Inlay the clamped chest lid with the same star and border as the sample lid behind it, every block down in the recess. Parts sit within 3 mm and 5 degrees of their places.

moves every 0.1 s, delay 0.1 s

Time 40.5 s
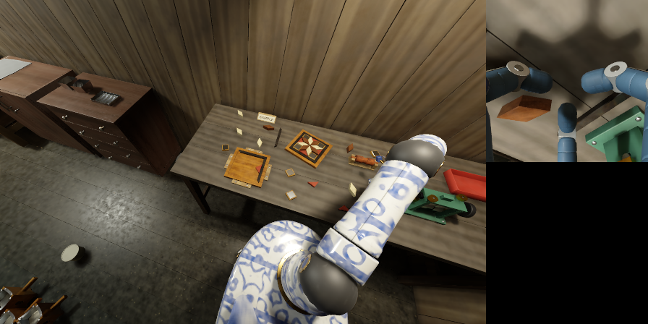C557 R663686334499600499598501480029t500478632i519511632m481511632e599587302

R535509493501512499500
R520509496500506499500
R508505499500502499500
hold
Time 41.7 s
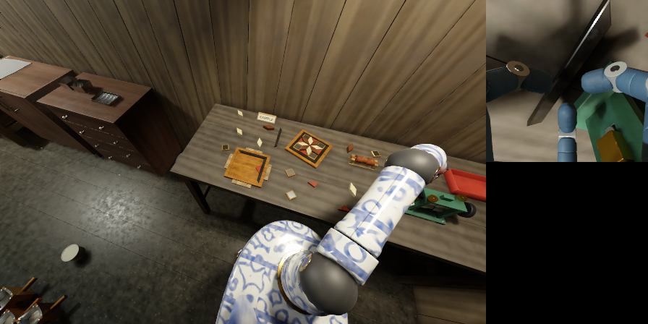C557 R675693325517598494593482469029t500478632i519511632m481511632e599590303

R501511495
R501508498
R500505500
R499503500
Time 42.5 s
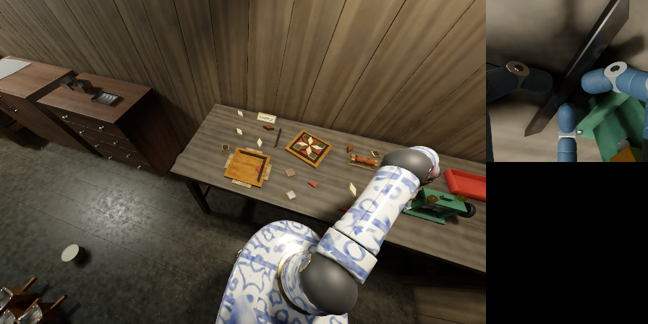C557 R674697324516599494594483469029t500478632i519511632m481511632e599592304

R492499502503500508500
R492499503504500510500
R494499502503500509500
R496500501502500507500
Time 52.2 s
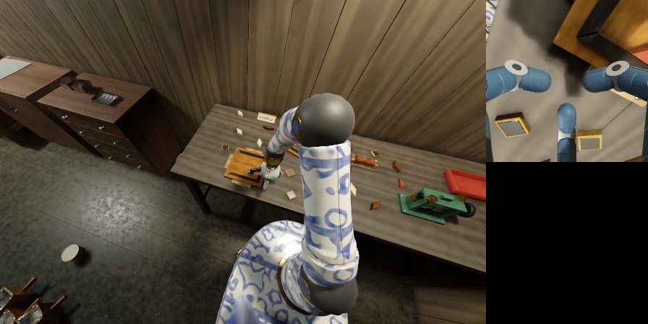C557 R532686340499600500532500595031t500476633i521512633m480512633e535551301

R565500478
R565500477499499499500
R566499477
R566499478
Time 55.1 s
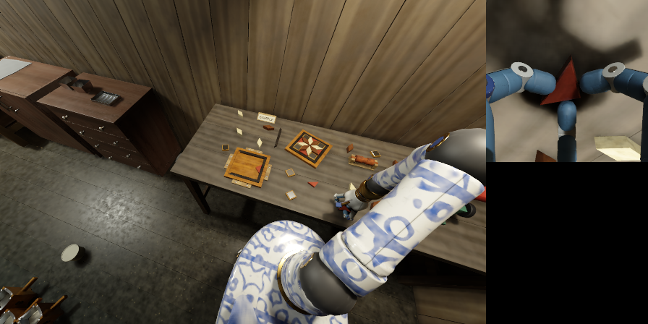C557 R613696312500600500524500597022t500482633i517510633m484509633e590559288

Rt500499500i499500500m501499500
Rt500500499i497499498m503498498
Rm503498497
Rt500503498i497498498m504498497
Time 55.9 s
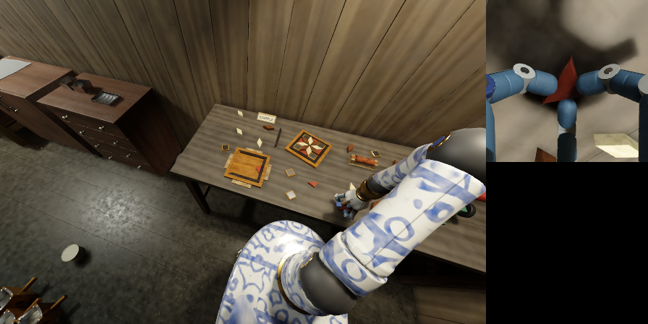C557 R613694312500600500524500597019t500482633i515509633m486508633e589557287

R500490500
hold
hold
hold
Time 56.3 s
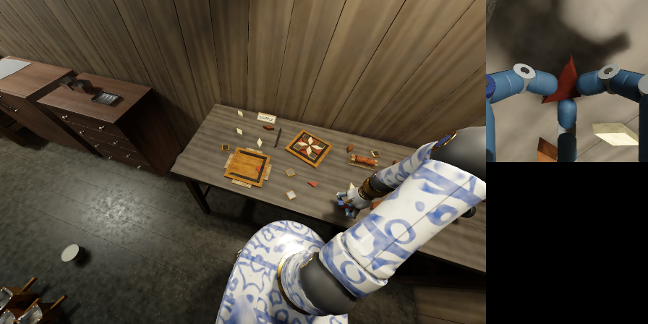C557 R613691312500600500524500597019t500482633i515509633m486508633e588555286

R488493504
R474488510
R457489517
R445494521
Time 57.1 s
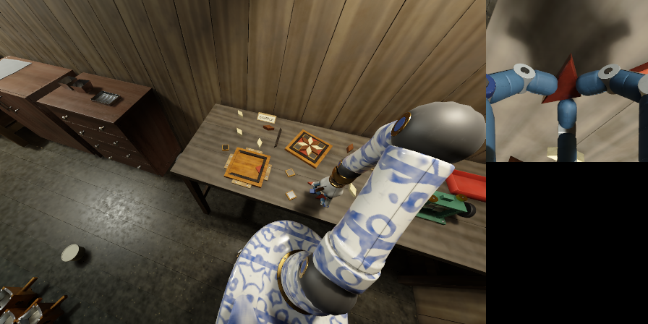C557 R580686325501600500525500597019t500482633i515509633m486508633e563549295

R436496525
R436497525500501501500e456502510
R436497525
R435497524
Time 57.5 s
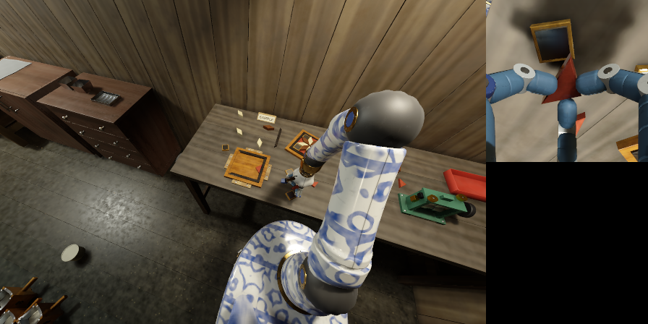C557 R553684336500600500526500596019t500482633i515508633m486508633e544549299

R436497524
R436497525
R436499525500501501500
R437500524
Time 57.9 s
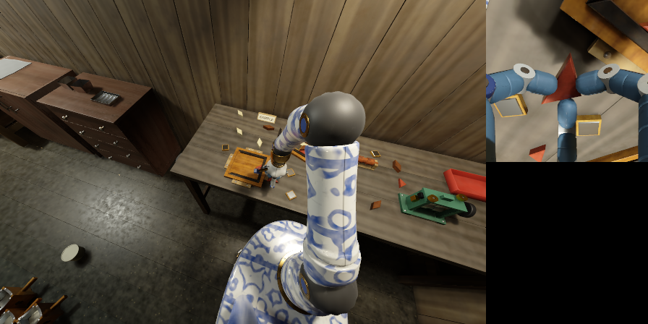C557 R526683346500600500527500596019t500482633i515508633m486508633e528553302

R441502522m502497498
R448505520
R464512514
R480516508
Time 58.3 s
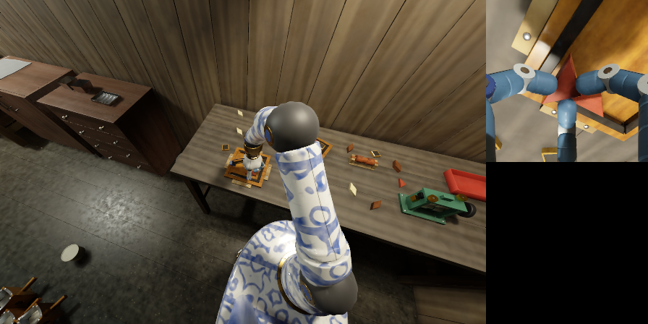C557 R502685355500600499527501596019t500482633i515508633m486508633e516561305

R492511503
R498504501
hold
hold
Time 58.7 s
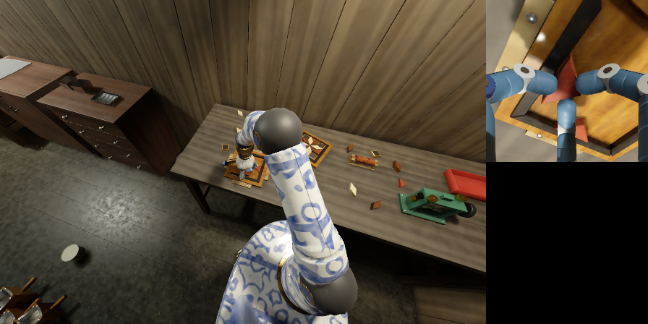C557 R499689356500600499527501596019t500482633i515508633m486508633e514564307

R501500500501500500500
R500500500501501500500
R501500501500503500500
R502500502500505500500
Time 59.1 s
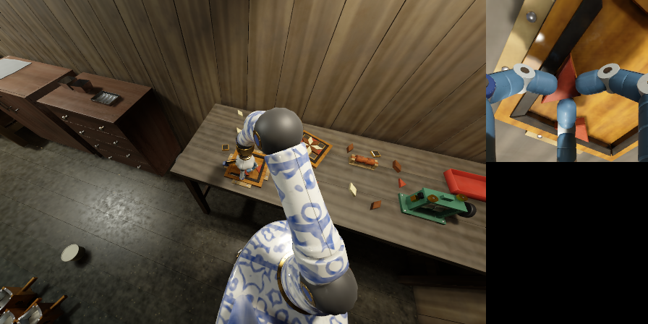C557 R499689356500600500528500596019t500482633i515508633m486508633e514564307

R502502501
R500503500
R500503500
R500504500m502498499
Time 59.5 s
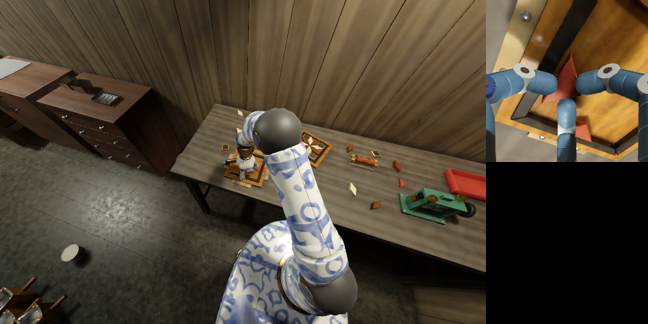C557 R499690357500600500532500595019t500482633i515508633m486508633e514564307

R500505500
R500504499
R500503499
R500502498
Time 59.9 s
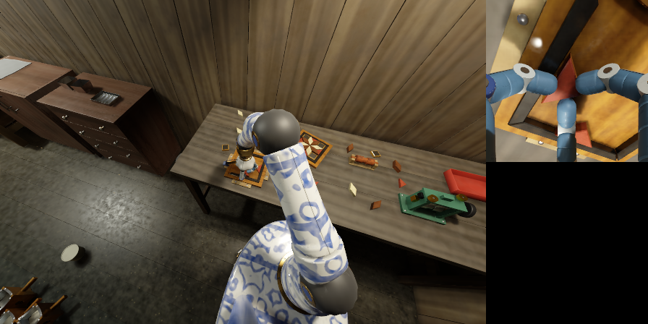C557 R499692356500600500532500595019t500482633i515508633m486508633e513565308

hold
hold
hold
Rt500501499i499499499m501499499
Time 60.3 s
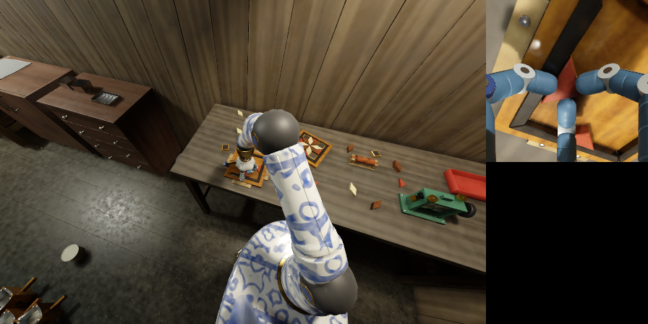C557 R499692356500600500532500595019t500482633i515508633m486508633e513565308

Rt500501500i499500500m501500500
Rt500499500i501501500m499501500
Rt500498500i502501500m498501500
Rm497501500
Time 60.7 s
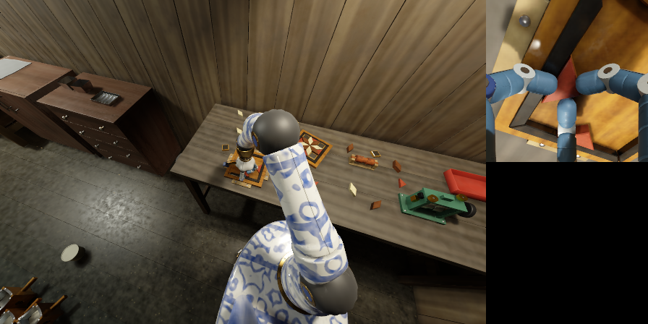C557 R499692356500600500532500595019t500482633i516509633m485508633e513565308

Rt500499500m498501500
R500497500
R500493500
R505488499500501500500t500496500i504503500m496503500
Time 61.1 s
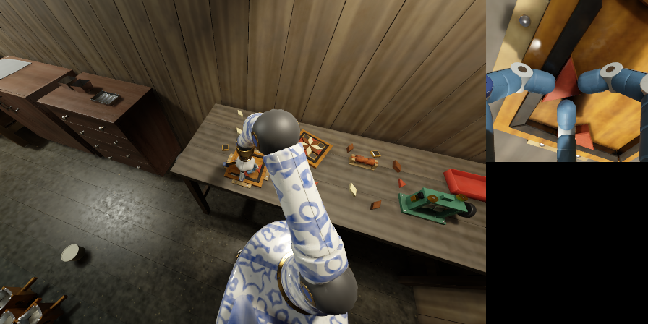C557 R499691356500600500532500595023t500480633i517509633m483509633e514565307

R513483498500502500500
R527485496500505500500
R545491493500509500500
R558497491500513500500
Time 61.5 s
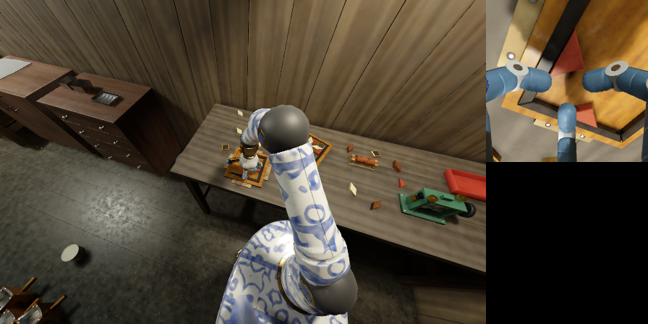C557 R507686355500600501537499593032t500476633i521512633m480512633e520559305

R563499490499516500500
R564500490499518500500
R564500490500519500500
R564500490500520500500
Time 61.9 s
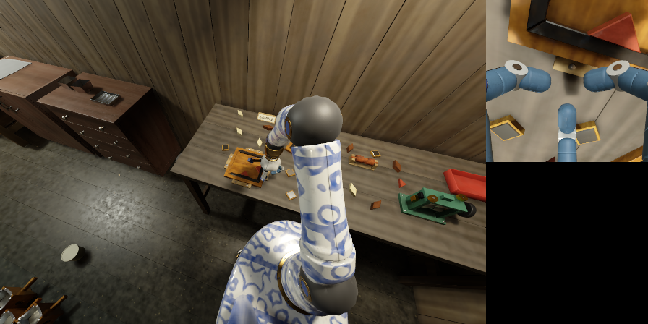C557 R534685351499600500558500581032t500476633i521512633m479512633e534555305

R564499491500520499500
R564500490499519499500
R563500490499518500500
R561500490500516500500
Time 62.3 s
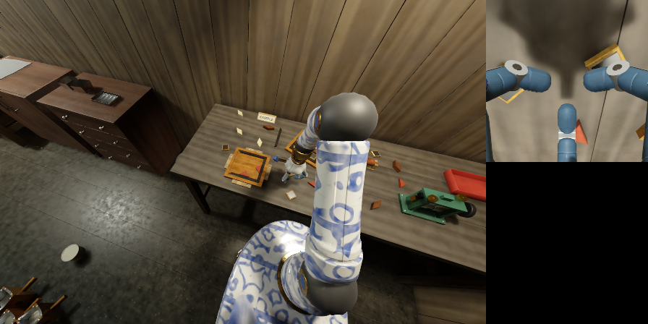C557 R561685347500600500579500562032t500476633i521512633m479512633e547555305

R556501491500513499500
R545504493500509499500
R531508495500506499500
R518508497
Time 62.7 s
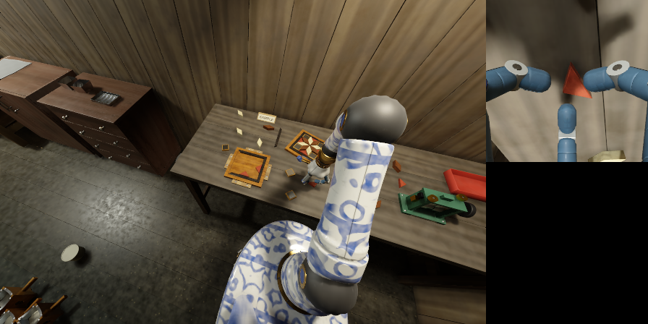C557 R582687344500600500588500547032t500476633i521512633m479512633e558557305

R507504499
R501501500500500500500
hold
hold
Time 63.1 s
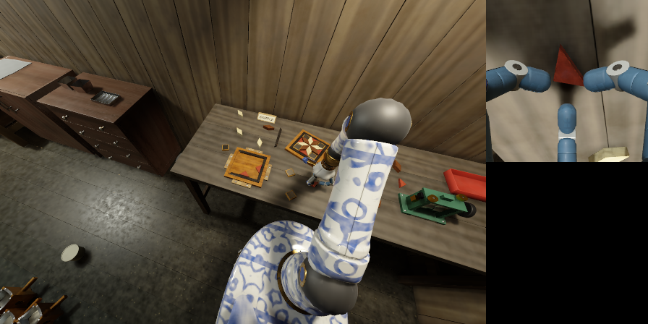C557 R585688343500600500589500546032t500476633i521512633m479512633e559558306

R500505499500498500500
R500511499500497500500
R500514499500497500500
R499513499500497500500
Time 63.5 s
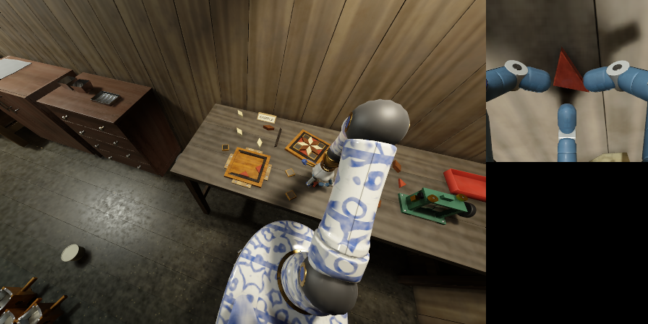C557 R585692343500600500587500548032t500476633i521512633m479512633e560560308

R499510499
R500507500
hold
hold
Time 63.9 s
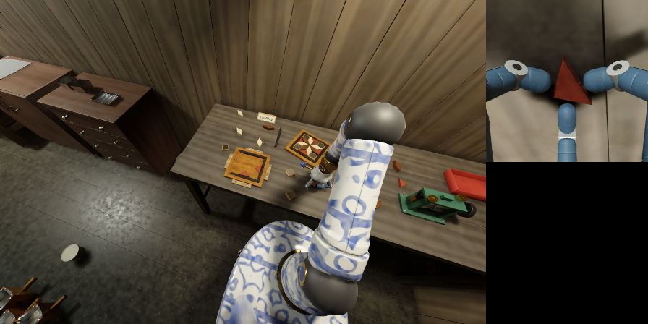C557 R585695343500600500587500550032t500476633i521512633m479512633e561562309

Rt500504500i497498500m503498500
Rt500507500i495497500m505497500
hold
Ri495497499m505497499
Rt500503499i495497499m505497499
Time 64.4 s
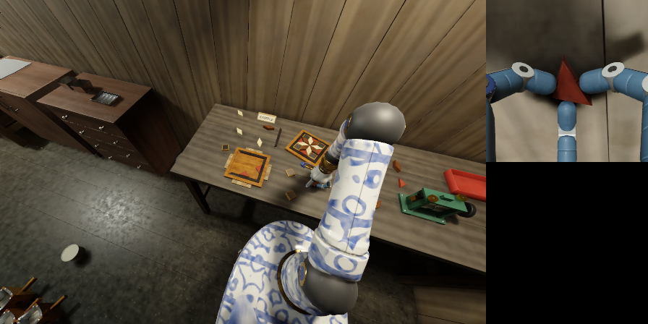C557 R585695343500600500587500550021t500482633i517510633m483510633e561562309

Rt500503500
Rt500500498i497499498m503498498
hold
hold
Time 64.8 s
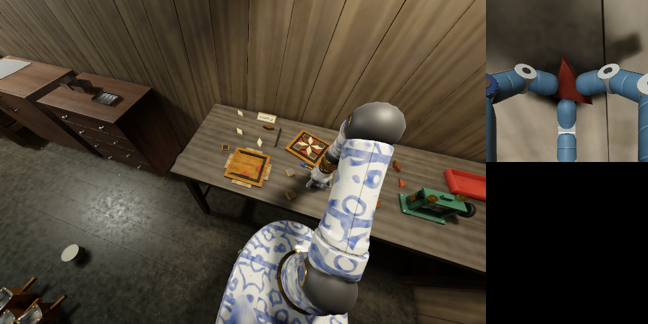C557 R585695343500600500587500550019t500482632i515508633m485508633e561562309

R500497499t500501499
R500494499i498499499
R500489500m503500498
R500486500
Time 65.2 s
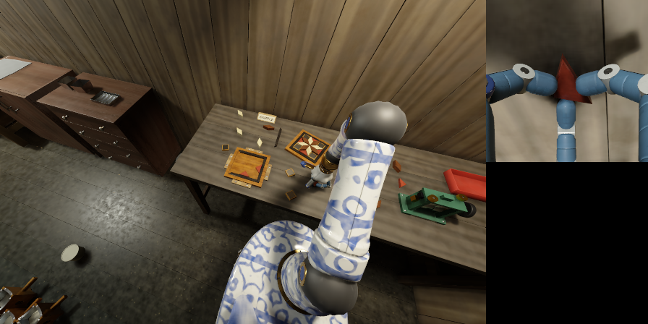C557 R585693343500600500587500550019t500482632i515509632m485508633e561560308

R500490500
Rt500501500
hold
Rm502499499
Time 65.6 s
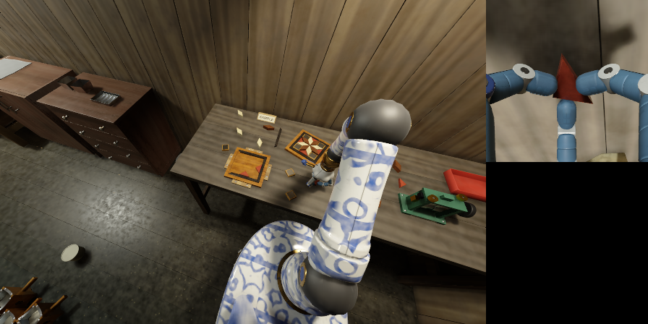C557 R585690343500600500587500550019t500482632i515509633m485508632e560559307

hold
R500504500
R500508500
R500509500i498498498
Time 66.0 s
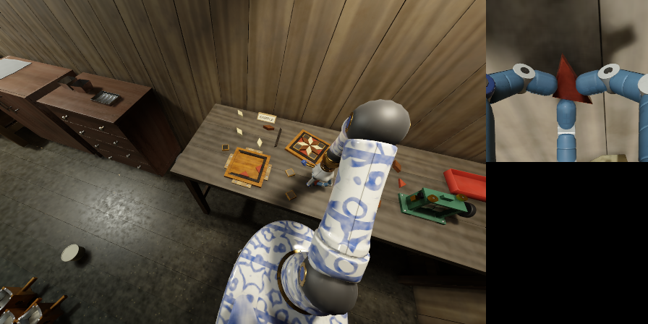C557 R585692343500600500587500550019t500482632i515509633m485508632e560560307

R500508500
R500506500
R500504500
R500502500i498498499
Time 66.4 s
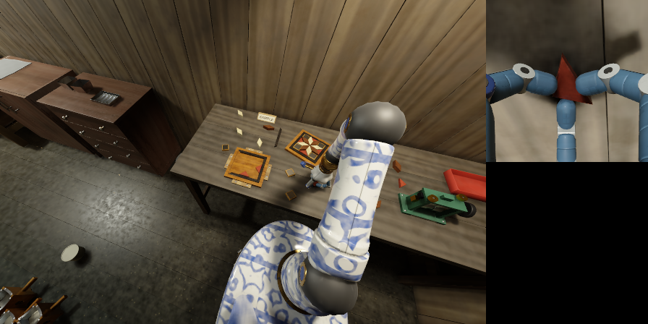C557 R585695343500600500587500550019t500482632i515508632m485508632e561562309

hold
hold
Ri499499499m501500499
Rt500499500i500500499m499500500
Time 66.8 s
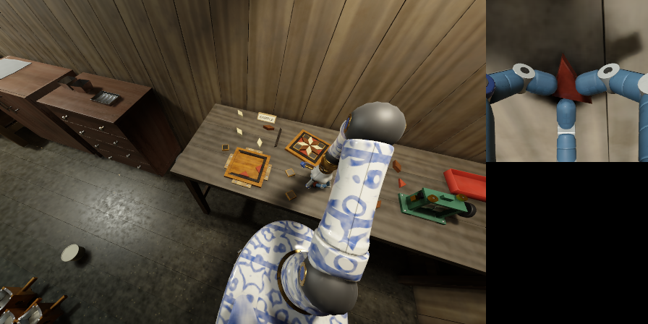C557 R585695343500600500587500550019t500482632i515508632m485508632e561562309

Ri501501500
Rt500498500i502501500m498501500
Rt500495500i505503500m495503500
Ri504503500m495504500
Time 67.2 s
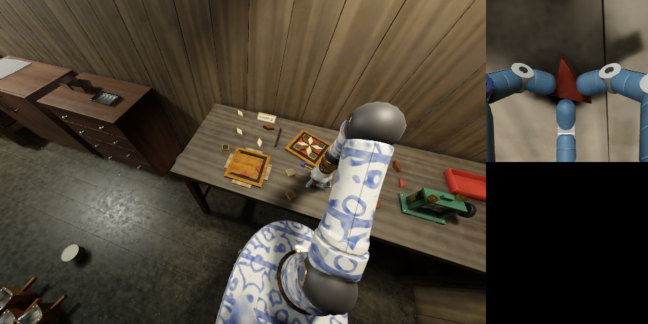C557 R585695343500600500587500550024t500479633i517509632m483509632e561562309

hold
Ri502501501
hold
hold
R500498500
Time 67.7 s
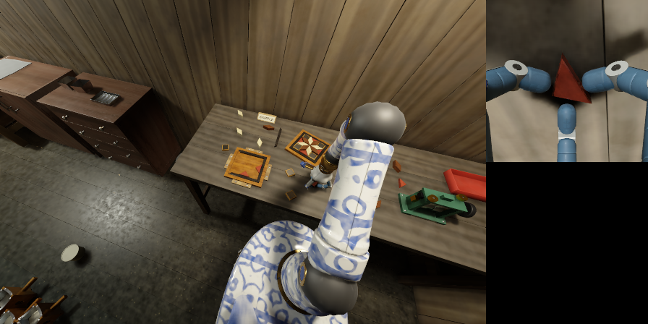C557 R585695343500600500587500550032t500476632i521511633m479512632e561562309

R500493500
R500487499
R500482499
R500484500
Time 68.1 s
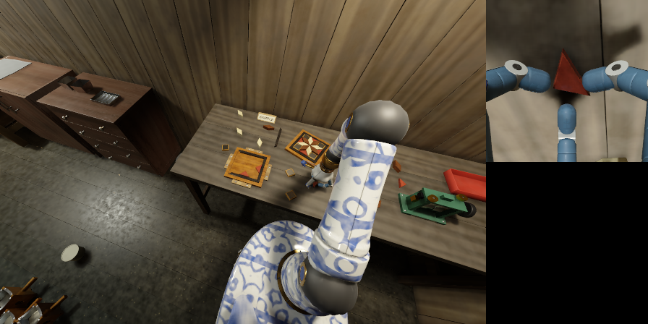C557 R585690342500600500587500550032t500476632i521511633m479512632e560559306

hold
hold
R501500500
hold
hold
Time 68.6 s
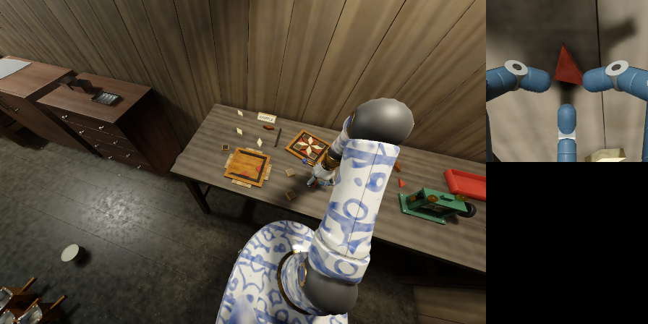C557 R585688343500600500587500550032t500476632i521511633m479512632e559558306

R499505500
R499511500
R499514500
R499514500
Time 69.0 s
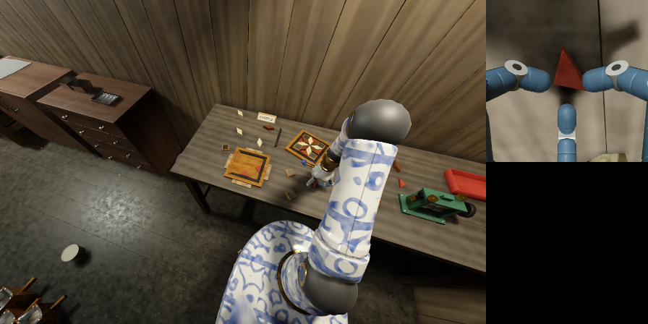C557 R585692343500600500587500550032t500476632i521511633m479512632e560560307

R499511500
R500507500
hold
hold
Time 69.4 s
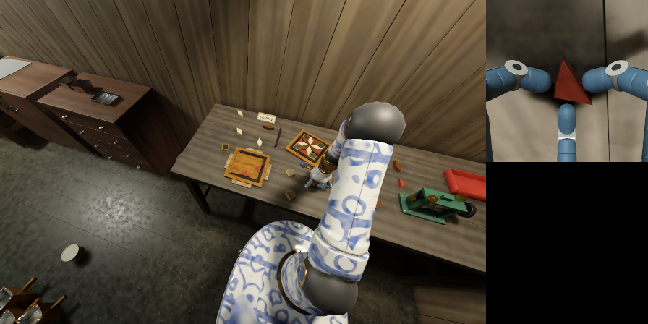C557 R585695343500600500587500550032t500476632i521511633m479512632e561562309

hold
Rt500506500i495498500m505497500
Rm509495500
Ri495498500m504498500
Rt500503500i495497500m504498500
Rt500503500i496497500m503498500
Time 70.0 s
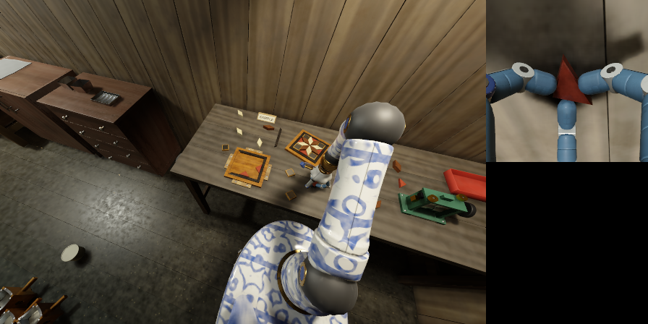C557 R585695343500600500587500550020t500482633i516509633m485509633e561562309

Rt500499499i499499499m501499499
Rt500501498i497498497m503498497
hold
R500499500m503499498
R500496500i498499499
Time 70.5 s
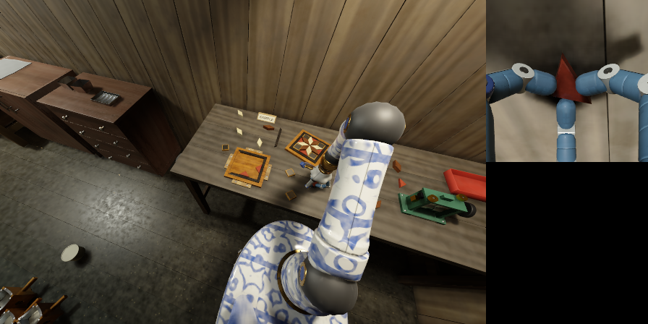C557 R585695343500600500587500550019t500481632i515508632m485508632e561562309

R500491500
R500486499m502500499
R500487499
hold
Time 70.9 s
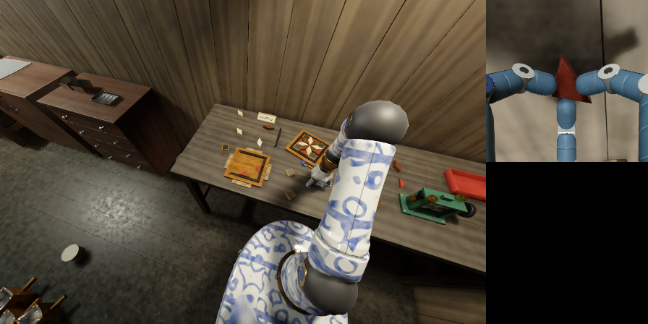C557 R584691342500600500587500550019t500482632i515509632m485508632e560559307

hold
hold
R490493505500501500500
R478487511500502500500
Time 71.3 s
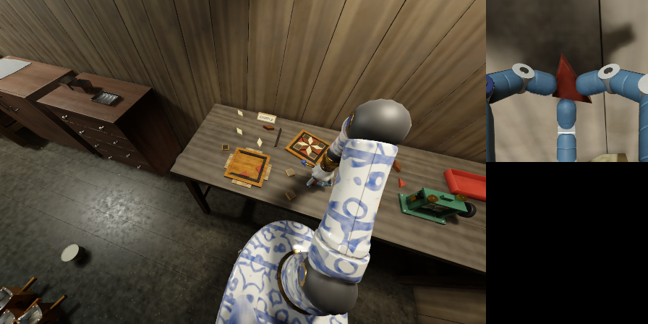C557 R584690343500600500587500550019t500482632i515509632m485508632e558558306

R463487519500503500500
R452491525500505500500
R445494529500507500500
R443495530501508500500
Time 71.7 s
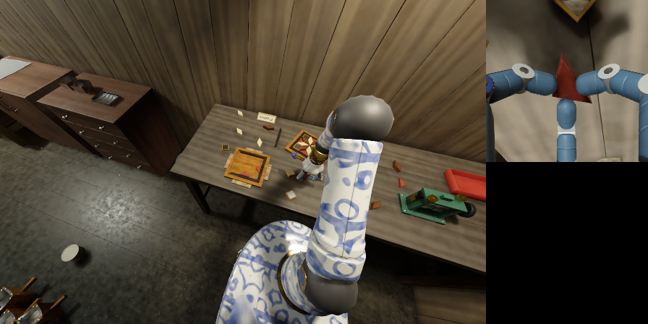C557 R567685351500600500590500544019t500482632i515509632m485508632e545558308

R443495530501509500500
R443496529500510501500
R443497530500510501500
R443499529500509500500
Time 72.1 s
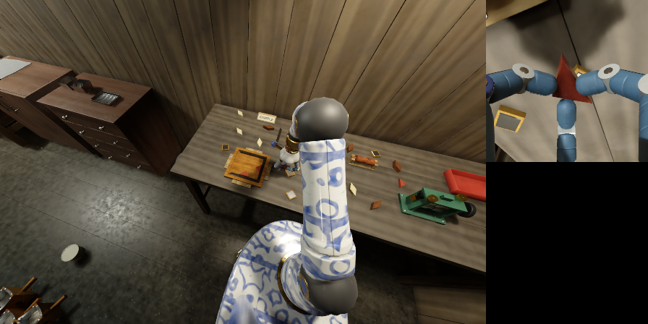C557 R543684364500600500595500531019t500482632i515509632m485508632e529562310

R443499529501508500500
R444500529501508500500
R449503527501507501500
R455506523501505501500
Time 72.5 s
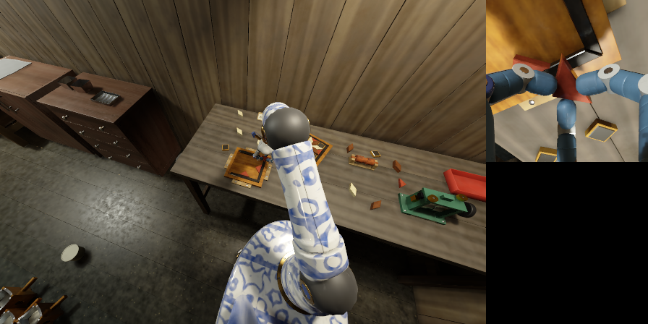C557 R520684376501600499598499520019t500482632i515509632m485508632e516572313

R469512515
R483516508
R494511504
R499504501500501500500
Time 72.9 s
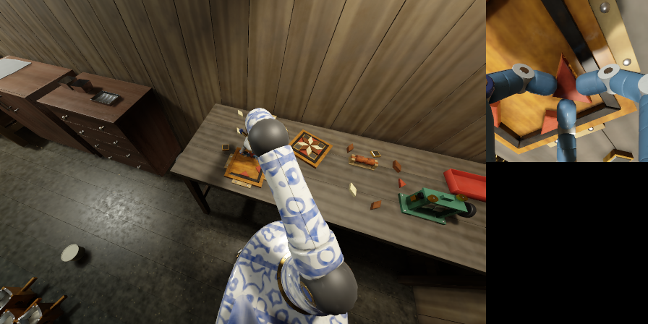C557 R508689382500600500599500517019t500482632i515509632m485508632e512579316

hold
R501500500501500500500
hold
hold
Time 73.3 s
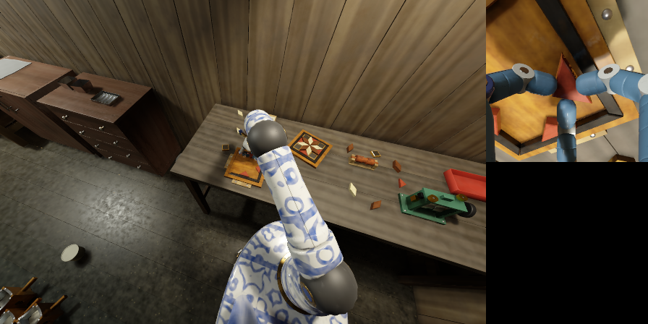C557 R508689382500600500599500516019t500482632i515509632m485508632e511579316

R500498502500498500500
R499498504500496500500
hold
R500502501
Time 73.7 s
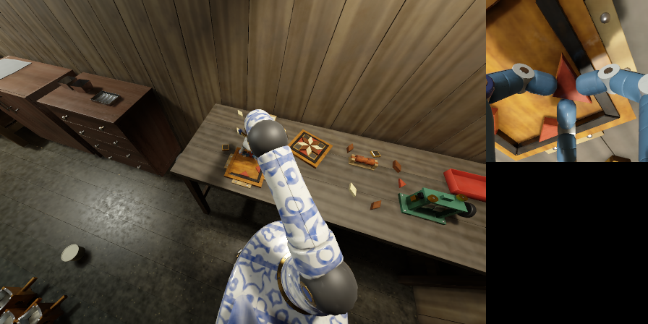C557 R508689383500600501598500519019t500482632i515509632m485508632e512580316

R500504500
R500505500
R500505500
R501505500
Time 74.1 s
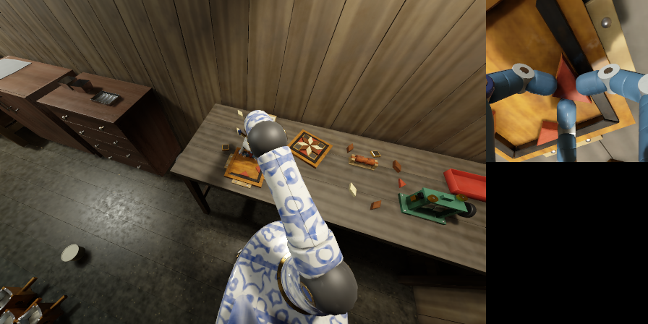C557 R508691383500600500598500519019t500482632i515509632m485508632e512581317

R501504501
R501503502
hold
hold
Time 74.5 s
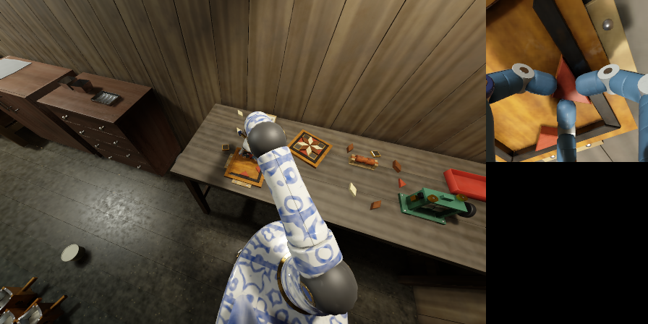C557 R508692384500600500598500519019t500481632i515508632m485508632e512582317

Rt500501499i499498499m503498498
hold
Ri499499500m502499499
Rt500501500i499500500m501500500
Rt500500501i500501500m500501500
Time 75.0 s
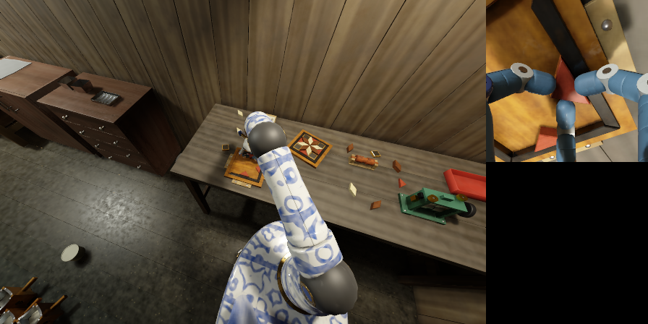C557 R508692384500600501598500519020t500481632i515508632m484508632e512582317

R500496501t500499500i501501500m499501500
R501490499t500500499i501501500m500501500
R508484491t500499499i502501500m499501500
R517482481t500494500i506504500m494504500
